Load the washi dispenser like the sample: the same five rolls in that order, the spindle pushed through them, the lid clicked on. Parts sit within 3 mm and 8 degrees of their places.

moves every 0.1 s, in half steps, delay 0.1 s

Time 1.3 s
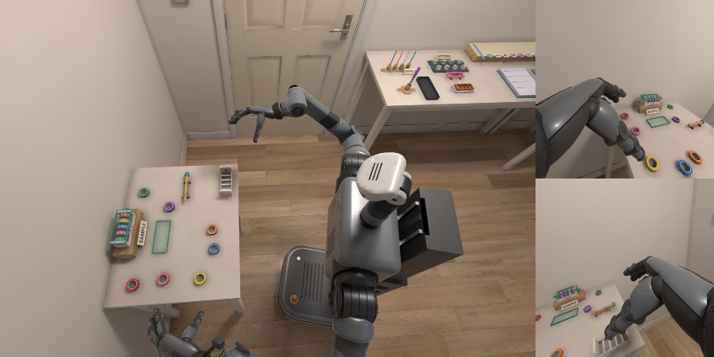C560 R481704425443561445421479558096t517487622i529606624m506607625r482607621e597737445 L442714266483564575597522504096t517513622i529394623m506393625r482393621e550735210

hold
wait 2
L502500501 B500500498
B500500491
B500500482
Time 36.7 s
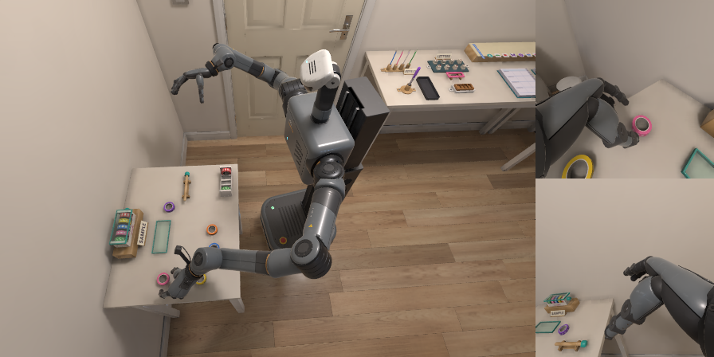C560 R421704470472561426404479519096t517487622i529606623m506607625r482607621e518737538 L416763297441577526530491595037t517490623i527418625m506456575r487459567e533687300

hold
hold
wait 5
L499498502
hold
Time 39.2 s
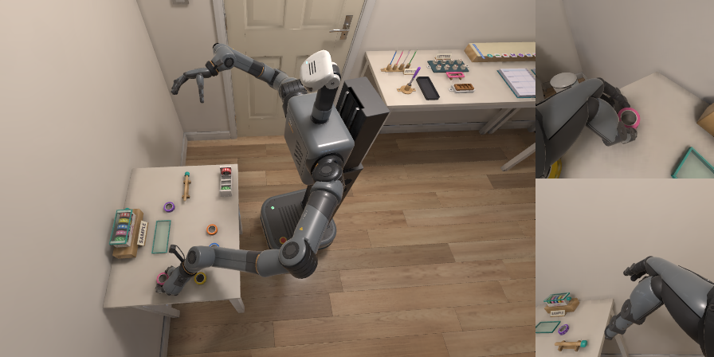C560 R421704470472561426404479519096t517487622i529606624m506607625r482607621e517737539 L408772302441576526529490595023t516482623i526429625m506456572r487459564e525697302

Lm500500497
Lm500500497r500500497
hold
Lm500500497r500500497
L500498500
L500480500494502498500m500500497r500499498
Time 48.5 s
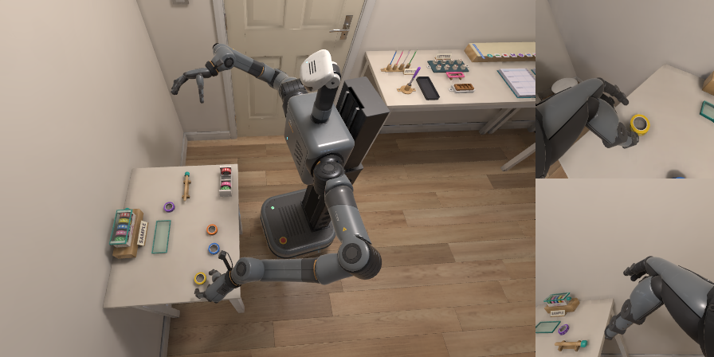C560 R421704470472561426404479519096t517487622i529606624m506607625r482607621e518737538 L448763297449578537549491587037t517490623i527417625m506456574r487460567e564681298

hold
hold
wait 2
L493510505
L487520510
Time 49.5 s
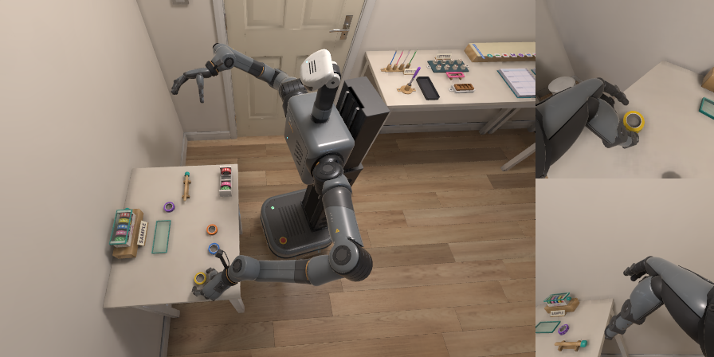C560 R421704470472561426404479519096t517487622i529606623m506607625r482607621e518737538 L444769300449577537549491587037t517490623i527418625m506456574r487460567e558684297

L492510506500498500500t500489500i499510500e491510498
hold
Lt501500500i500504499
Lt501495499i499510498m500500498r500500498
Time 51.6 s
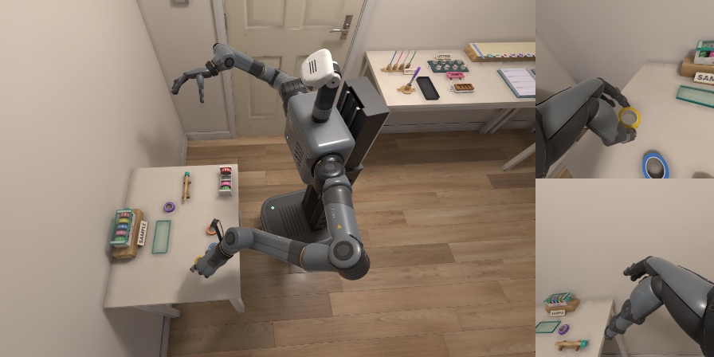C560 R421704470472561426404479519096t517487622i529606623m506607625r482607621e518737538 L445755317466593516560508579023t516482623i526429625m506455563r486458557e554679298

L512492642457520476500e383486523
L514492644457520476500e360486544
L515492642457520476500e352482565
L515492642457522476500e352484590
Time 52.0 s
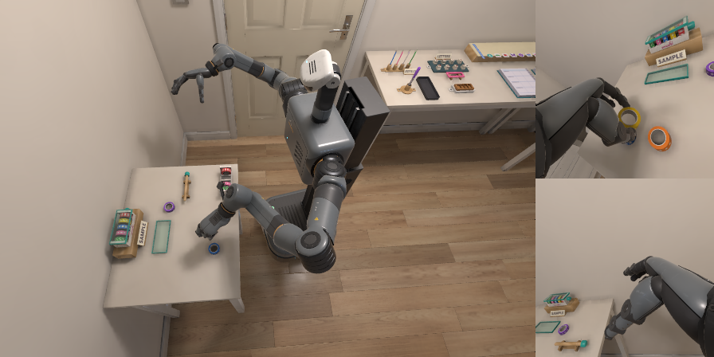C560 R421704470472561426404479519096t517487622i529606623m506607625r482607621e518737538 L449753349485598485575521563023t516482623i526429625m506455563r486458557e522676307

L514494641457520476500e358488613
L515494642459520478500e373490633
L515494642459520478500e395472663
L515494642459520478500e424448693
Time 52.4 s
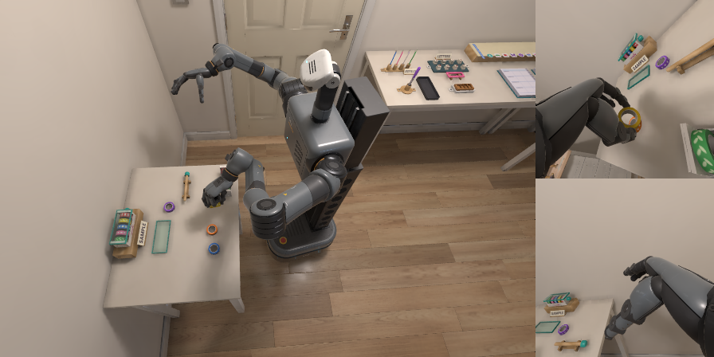C560 R421704470472561426404479519096t517487622i529606623m506607625r482607621e518737538 L452752375496591460585524546023t516482623i526429625m506455563r486458557e500674327

L517494643459520478500e458438712
L519500638459520478500e481472697
L520520615463518479500e489518654
L515540584470516482500e493544610
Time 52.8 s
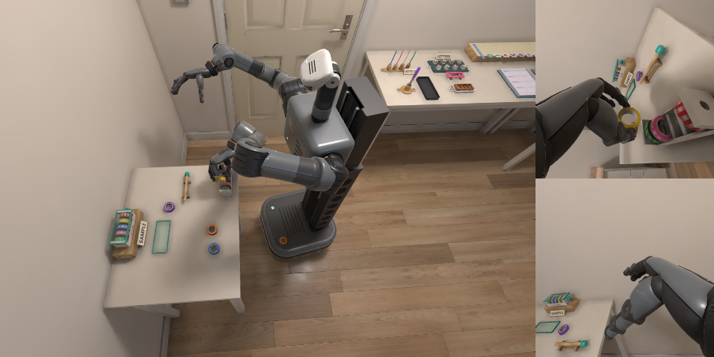C560 R421704471472561426404479519096t517487622i529606624m506607625r482607621e518737538 L456751404501574433594521526023t516482623i526429625m506455563r486458557e489665369

L506548542484510489500e494546566
L502546513492506493500e490544523
L500528500e492528501
L501510498t504484497e495512496
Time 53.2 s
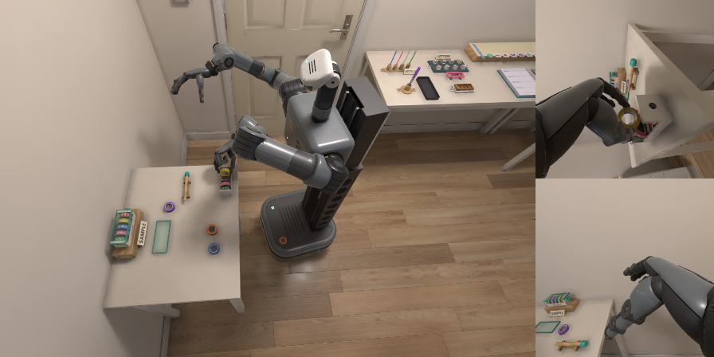C560 R421704470472561426404479519096t517487622i529606623m506607625r482607621e518737538 L458759415502563422598515515023t516482623i526429625m506455563r486458557e487674385

hold
hold
L500500500
hold
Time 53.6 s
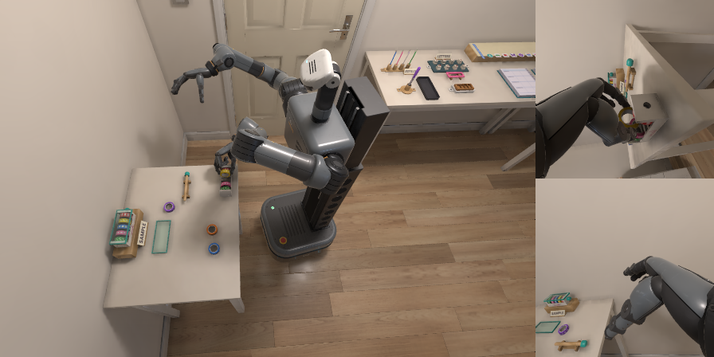C560 R421704470472561426404479519096t517487622i529606624m506607625r482607621e518737538 L458761415502563422598515515024t517482623i526429625m506455563r486458557e487676385

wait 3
L500502500
L499506502499500502500
L499510502
L500512500
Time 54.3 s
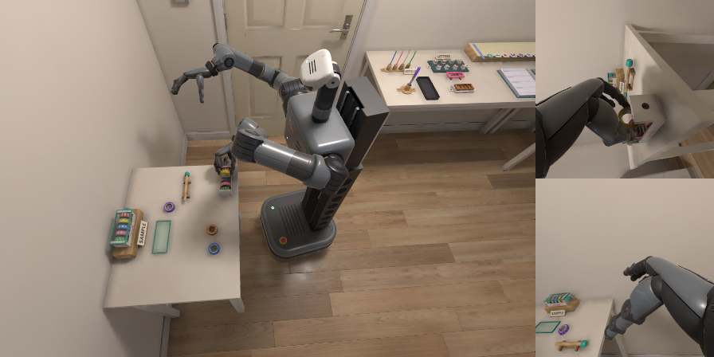C560 R421704470472561426404479519096t517487622i529606624m506607625r482607621e518737538 L458762415502562422598516515024t517482623i526429625m506455563r486458557e487676385

L500512500
L502512501
L503512500
L501512498e495516496
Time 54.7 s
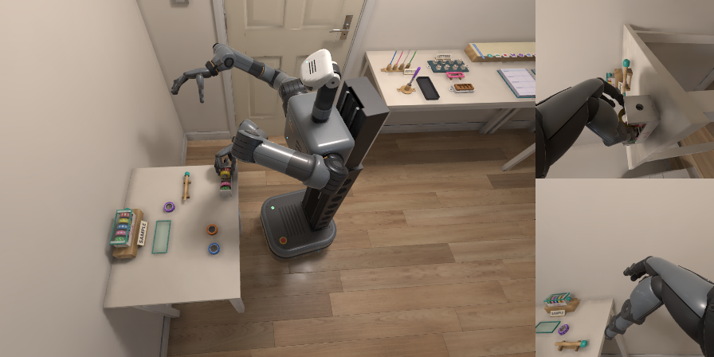C560 R421704470472561426404479519096t517487622i529606623m506607625r482607621e518737538 L458765415502562422598516515024t517482623i526429625m506455563r486458557e487678386

L500510500e494520492
L500510500e497512497
L500510500
L500508500
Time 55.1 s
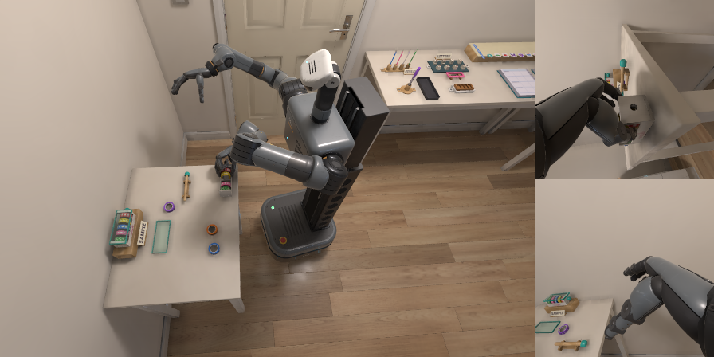C560 R421704470472561426404479519096t517487622i529606624m506607625r482607621e518737538 L458767415502562422598516515024t517482623i526429625m506455563r486458557e486681386

hold
hold
hold
hold
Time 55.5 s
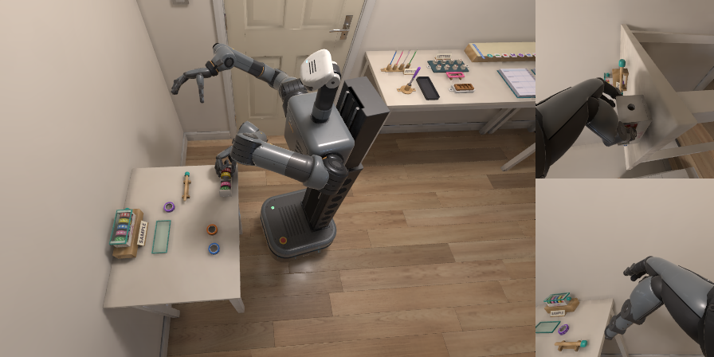C560 R421704470472561426404479519096t517487622i529606623m506607625r482607621e518737538 L458767415502562422598516515023t516482623i526429625m506455563r486458557e486682386

hold
hold
hold
L501502498t502491499i499509498
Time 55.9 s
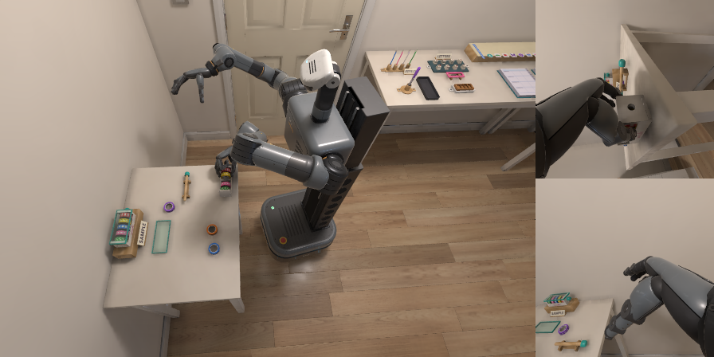C560 R421704470472561426404479519096t517487622i529606624m506607625r482607621e518737538 L458767415502562422598516515023t516482623i526429625m506455563r486458557e486682386

Lt500499500i500501500
Lt500501500i500499500
Lt500502500i500499500
Lt500502500i500498500
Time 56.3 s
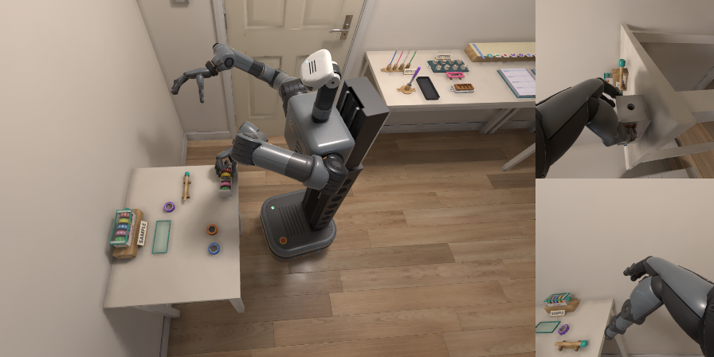C560 R421704470472561426404479519096t517487622i529606624m506607625r482607621e518737538 L458767415502562422598516515026t516483623i526427625m506455563r486458557e486682386

Li500498500
Lt501502500i500498500
Li500498500
L498498499t501504500i501493500m500500502r500501502
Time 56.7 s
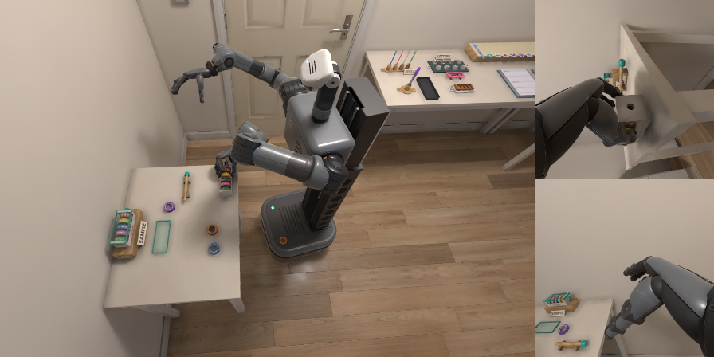C560 R421704470472561426404479519096t517487622i529606623m506607625r482607621e518737538 L458767415502562422598516515028t516485623i526426625m506455563r486458557e486682386

Lt500505500i501489500m500501505r500501505
L500486500503500500500t500504500m500502507r500501505
L501468498507498501500i500497500m500501507r500501506e508460494
L499448483517494504500i500501500m500500506r500501505e512432471
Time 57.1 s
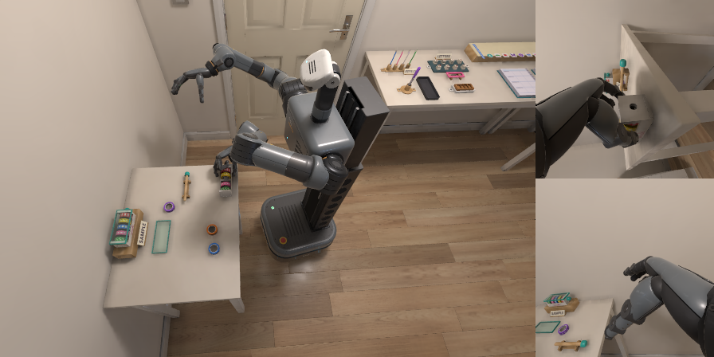C560 R421704470472561426404479519096t517487622i529606624m506607625r482607621e518737538 L458766415502564423598515515037t516490623i527416625m506457569r487459561e486681385

L501432456533492510500r500501504e512422413
L498438419544490514500m500500503e512438350
L496462381551488514500r500500501e530456315
L498488361554488514500m500500501r500500501e557470304
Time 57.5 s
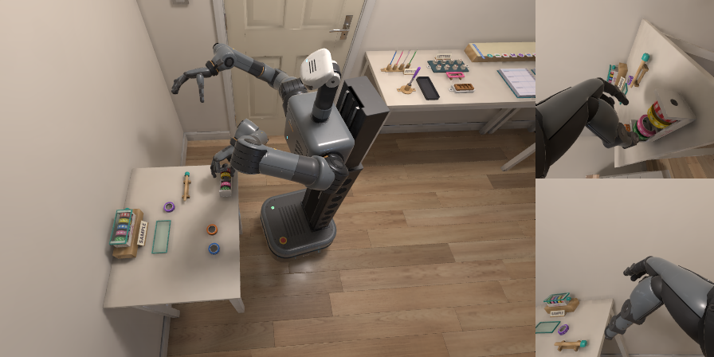C560 R421704471472561425404479519096t517487622i529606624m506607625r482607621e518737538 L457754404500582442595518525037t516490623i527417625m506457574r487460566e488667368

L499496360554488514500e590484306
L502496381546488513500e600506330
L504498430528492508500e569528388
L502500467513496503500e536540436
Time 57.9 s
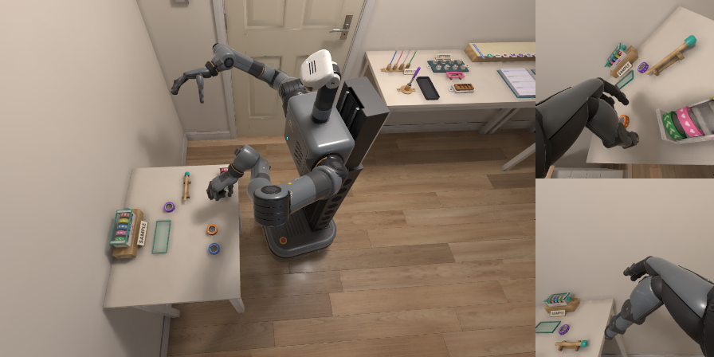C560 R421704470472561426404479519096t517487622i529606623m506607625r482607621e518737538 L457753378495597475591515539037t516490623i527417625m506457575r487460567e505663328

L496502486506498502500e519558450
L496502502506504500500e514598446
L498502499507504501500e521638442
L501500472506496502500e541654443
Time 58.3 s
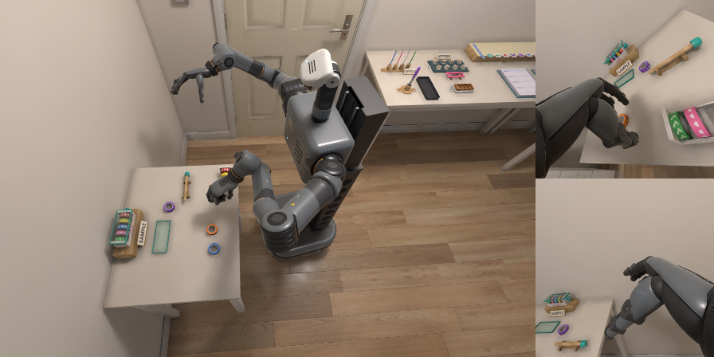C560 R421705471472561426404480519096t517487622i529606624m506607625r482607621e518737538 L457753377494598481591513538037t516490623i527417625m506457575r487460567e511677314

L501500462506494502500e551630456
L501500472506496502500e545600475
L500498482505498504500e537580487
L500500482506496502500e535564490
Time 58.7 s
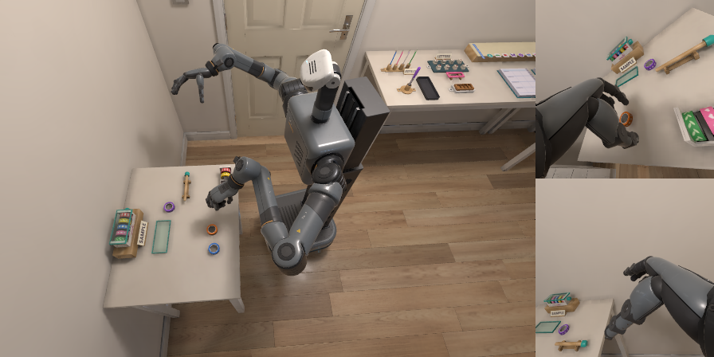C560 R421704470472561426404479519096t517487622i529606623m506607625r482607621e518737538 L457752370492599485590513542037t516490623i527417625m506457575r487460567e522708304

L502502483506498502500e532552493
L500500482506498502500e532548496
L500500482506498502500e534546497
L499502483506498502500e531538498
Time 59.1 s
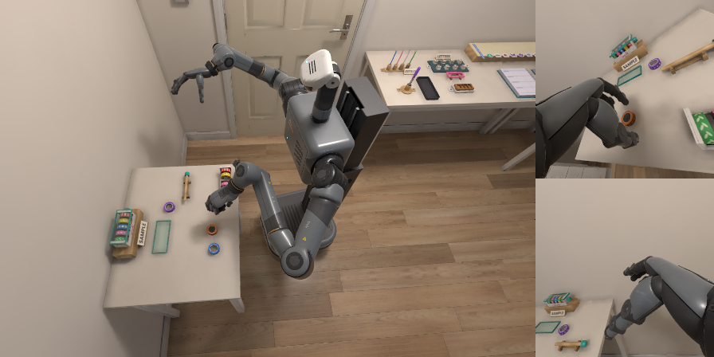C560 R421704470472561426404479519096t517487622i529606623m506607625r482607621e518737538 L457753366491599490589513544037t516490623i527417625m506457575r487460567e527716303

L500500484506498502500e531534498
L500500479510498503500e541538498
L499500455519496506500e577558500
L500500429526494506500e605550495
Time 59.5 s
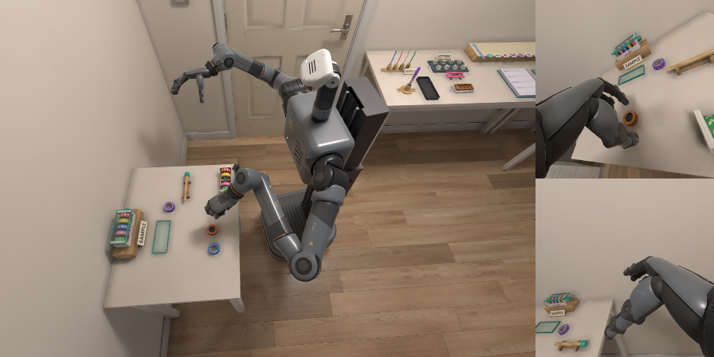C560 R421705470472561426404480519096t517487622i529606624m506607625r482607621e518737538 L456753362489599497588511546037t516490623i527417625m506457575r487460567e535724303

L502502415530492508500e615516488
L499502399538490511500e625486486
L499502381546488513500e633482495
L499516378552488516500
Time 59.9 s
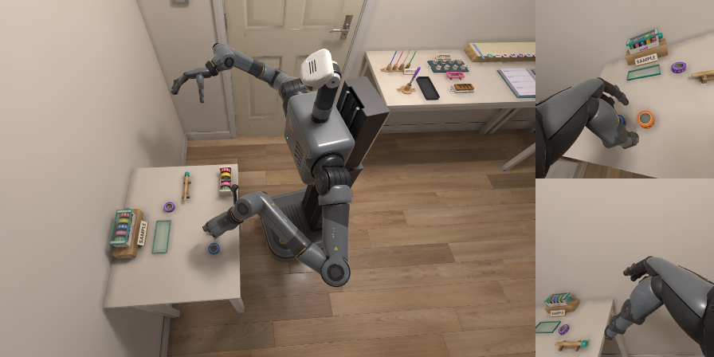C560 R421704470472561426404479519096t517487622i529606623m506607625r482607621e518737538 L456753343483596521585503553037t516490623i527417625m506457575r487460567e559729301

L501536391553488519500
L502550420542488515500
L501552459529490509500
L499536489515496505500
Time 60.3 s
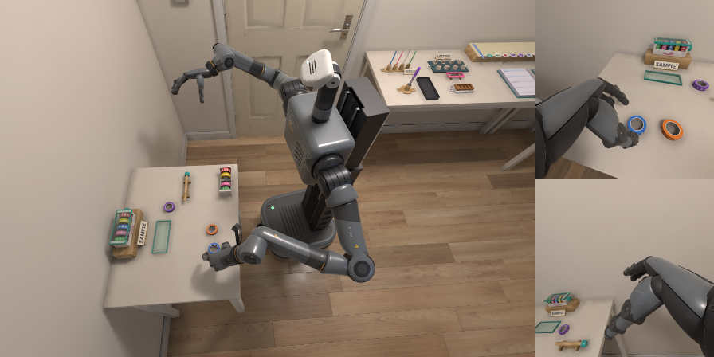C560 R421704470472561426404479519096t517487622i529606623m506607625r482607621e518737538 L456760324470581550580493559037t516490623i527417625m506457575r487460567e580732306

L500516500506498502500
hold
hold
hold
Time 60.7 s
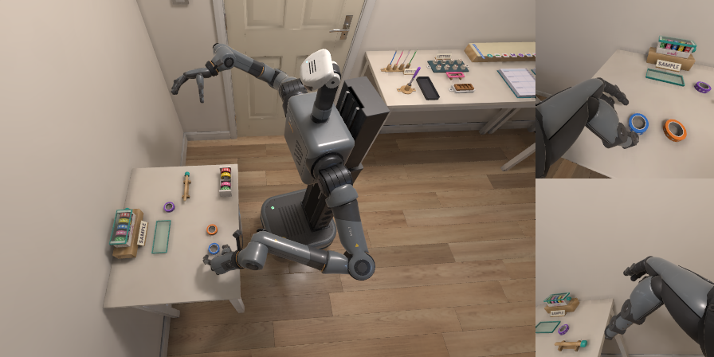C560 R421704470472561426404479519096t517487622i529606624m506607625r482607621e518737538 L456764323468578554580491560037t516490623i527417625m506457575r487460567e582735308

hold
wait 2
L499502502
L495510506
L492518512
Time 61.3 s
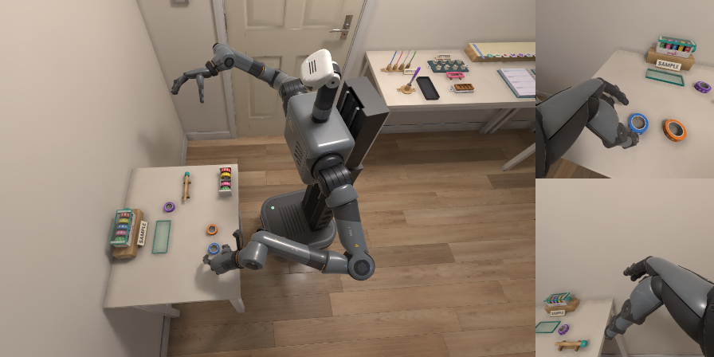C560 R421704470472561426404479519096t517487622i529606624m506607625r482607621e518737538 L455764324468578554580491560037t516490623i527417625m506457575r487460567e581735308

L490526518
L487532521t501498500i500503500
L487530521t500492500i499508500
L490522515t500489500i499512500
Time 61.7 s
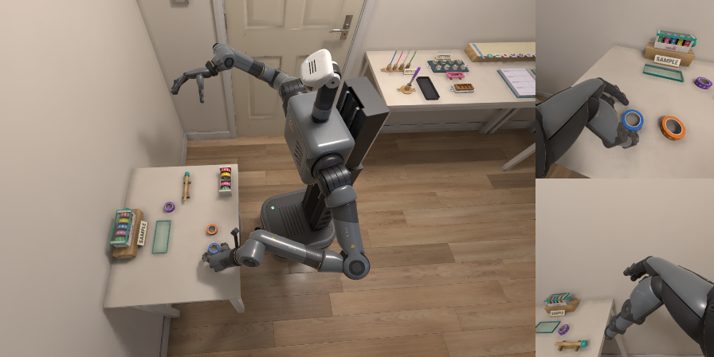C560 R421704470472561426404479519096t517487622i529606624m506607625r482607621e518737538 L453770327468578554580491560036t517490623i527419625m506457575r487460567e579739309

L496512507t500489500i499510500
Li499505500
Lt501500500i500503499
Lt501495499i499509498m500500497r500500498
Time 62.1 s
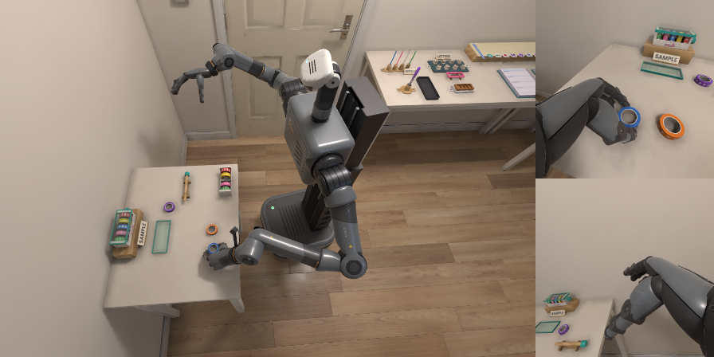C560 R421704470472561426404479519096t517487622i529606624m506607625r482607621e518737538 L452772329468578554580491560024t517482624i526426625m506457575r487460567e578741310

Lt501488498i499515496r500500497
Lt501486498m500500497
Lt501484497i499516496m500500497r500500497
Li499515497m500500497r500500497
Lm500500497
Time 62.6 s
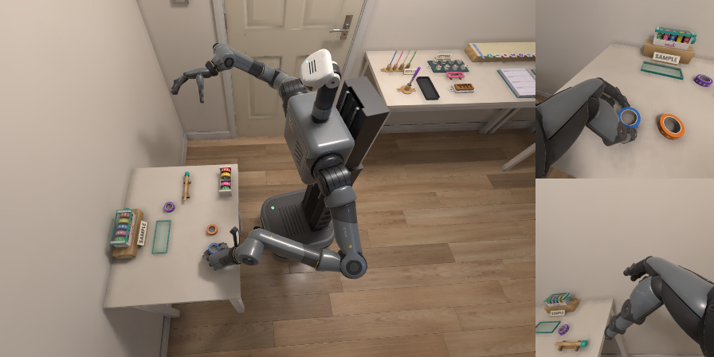C560 R421704470472561426404479519096t517487622i529606624m506607625r482607621e518737538 L452772329468578554579491560023t516482623i526429624m506456571r487460563e578742310

Lm500500497r500500497
hold
Lm500500497r500500497
L500498500498500499500
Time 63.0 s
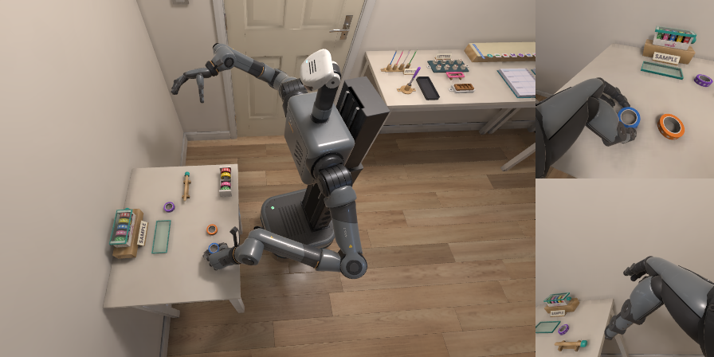C560 R421704470472561426404479519096t517487622i529606624m506607625r482607621e518737538 L452772329468578554579491560023t516482623i526428625m506456567r487460560e578741310

L500482500494502498500m500500497r500499498
L499460504489504498500
L498432517475506495500
L499418536464508490500i499516496m500499499r500499499
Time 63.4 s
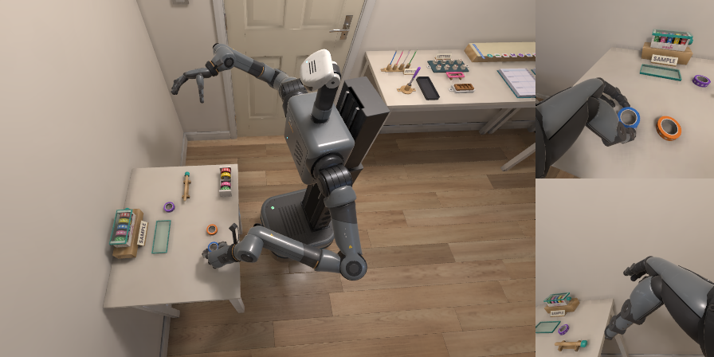C560 R421704470472561426404479519096t517487622i529606624m506607625r482607621e518737538 L452766329471582549580493559023t515482623i526428625m506456564r487459557e577740309

L501434567455510485500e429458466
L503462595451510484500e405472476
L504480609448512484500
L506488613448512484500
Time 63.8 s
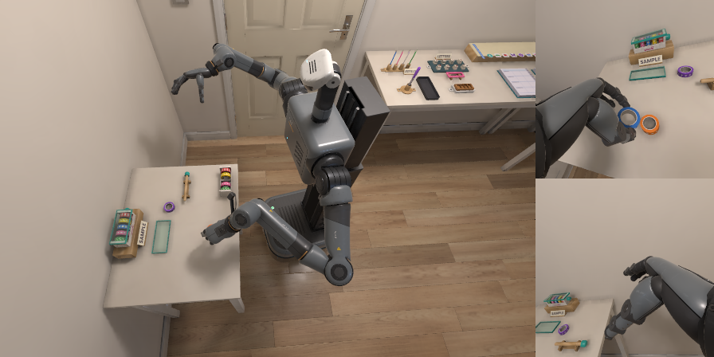C560 R421704470472561426404479519096t517487622i529606624m506607625r482607621e518737538 L453755344482596520584505554023t515482623i526428625m506455564r487458557e562732303

L506490616448512484500
L505492615448512484500
L505494589459510486500t504485498r500499500
L505496565471508491500e407476538
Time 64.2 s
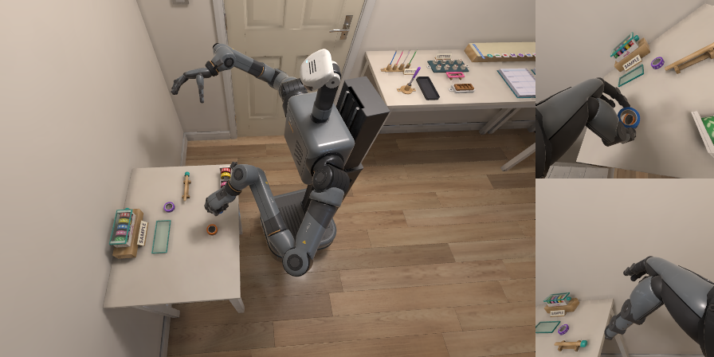C560 R421704471472561426404480519096t517487622i529606623m506607625r482607621e518737538 L455753369494598480590514542023t515482623i526428625m506455564r487458557e524735313

L504498554480508493500e413422518
L504496548480506493500e407372513
L504496545478504492500e410350525
L502496557474504491500e407350560
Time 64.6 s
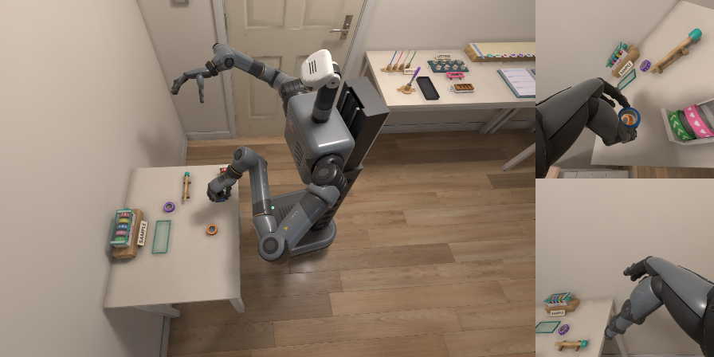C560 R421704470472561426404479519096t517487622i529606624m506607625r482607621e518737538 L456752378496594466592517536024t516482624i526429625m506455564r486457557e510720316

Re502500501 L501494567471506491500e411362595
L503492574467508490500e423376621
L505494589461508487500e434388657
L507498603455510485500e452406691
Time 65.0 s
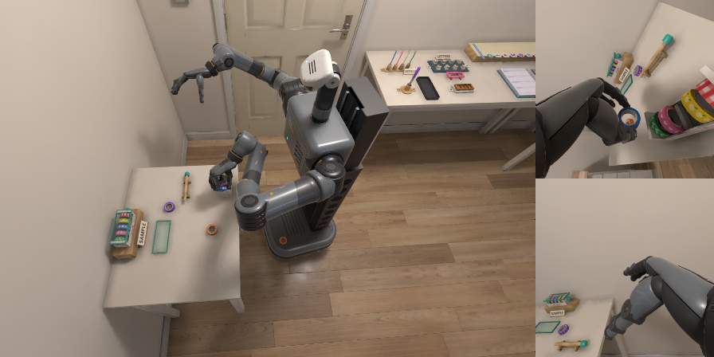C560 R421704470472561426404479519096t517487622i529606624m506607625r482607621e518737538 L457752392501583445595518528024t516482624i526429625m506455564r486457557e491691334

L507520590458510488500e476446679
L506548563467508490500e493486644
L502558531480504493500e502498599
L501550508493502496500e506498561
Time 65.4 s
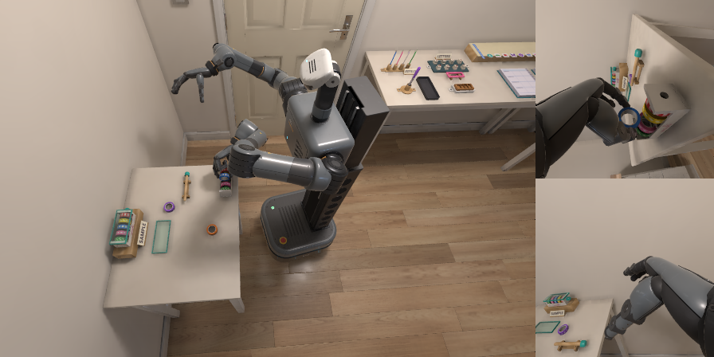C560 R421704471472561426404479519096t517487622i529606623m506607625r482607621e518737538 L458758408503563423597516517024t516482624i526429625m506455564r486457557e484678371

L501528498e505494528
L501510498e500500506
Le500498497
hold
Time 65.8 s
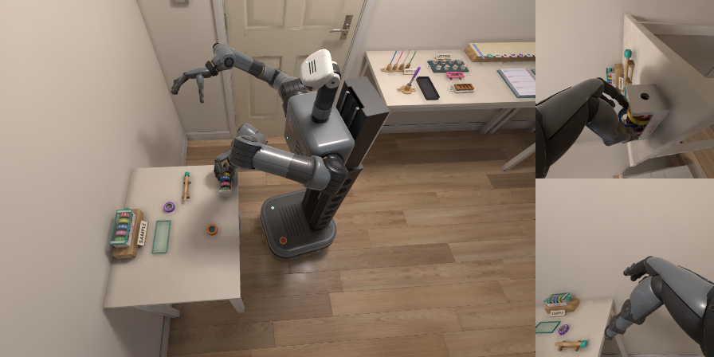C560 R421704470472561426404479519096t517487622i529606624m506607625r482607621e518737538 L458763408504562422597515516024t516482624i526429625m506455564r486457557e485678380

hold
hold
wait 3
L499502502
L500506503e502498513
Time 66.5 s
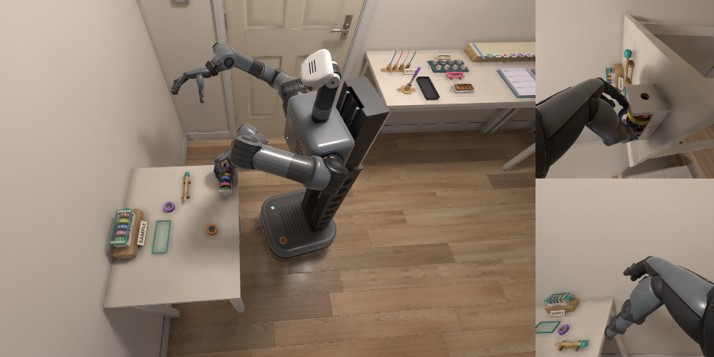C560 R421704470472561426404479519096t517487622i529606624m506607625r482607621e518737538 L458763408503562422597515516024t516482624i526429625m506455564r486457557e485678379

L500510503499498502500e503500518
L500510503e504496520
L500510503500500500500e504496514
L500510500e502498510
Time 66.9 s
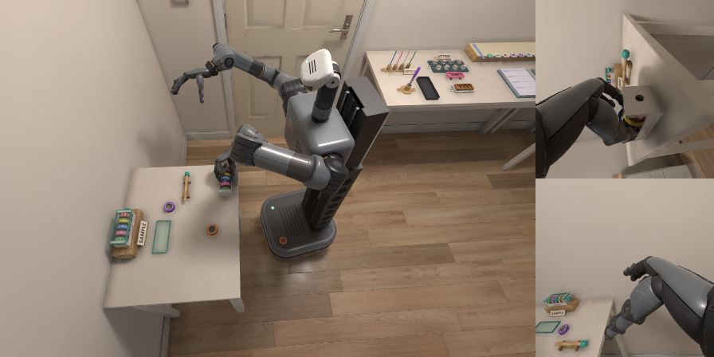C560 R421704470472561426404479519096t517487622i529606624m506607625r482607621e518737538 L458765409504562421597516517024t516482624i526429625m506455564r486457557e486677383

L500512500
L500510500
hold
hold
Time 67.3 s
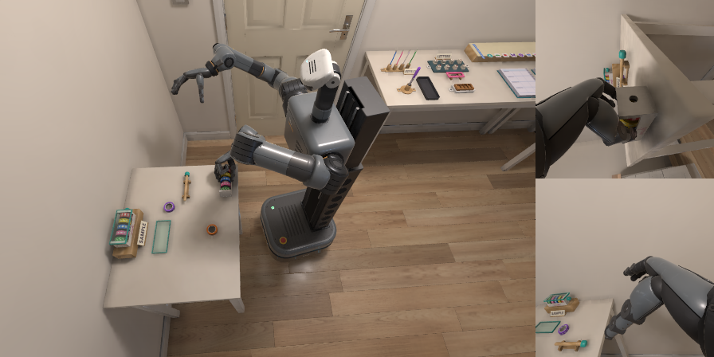C560 R421704470472561426404479519096t517487622i529606623m506607625r482607621e518737538 L458767409504562421597516517024t516482623i526429625m506455564r486457557e486678384

hold
hold
Rr501487501
Rr503461495
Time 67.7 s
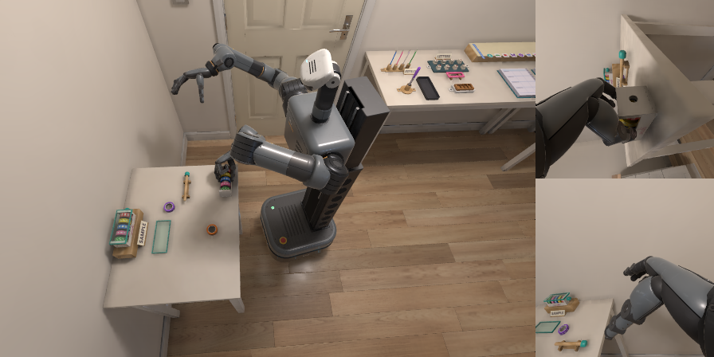C560 R421704470472561426404479519096t517487622i529606624m506607625r482607621e518737538 L458767409504562422597516517024t516482623i526429625m506455564r486457557e486678384

Rr505439469
Rr504448452
Rr501473452
Rr500494473
